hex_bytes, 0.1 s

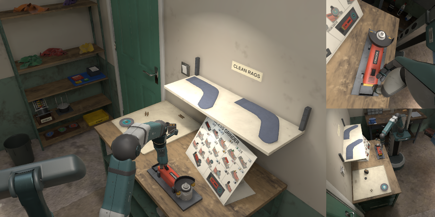R -25 1005 1079, -5 80 60, 7 60 -80, 19, tips 15 30 124, 21 63 125, 4 64 125. Base. Camera 1139, -1 54 84, 100 2 0

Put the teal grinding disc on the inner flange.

800800800800800800C9D8008008008008008008008008009248007FD
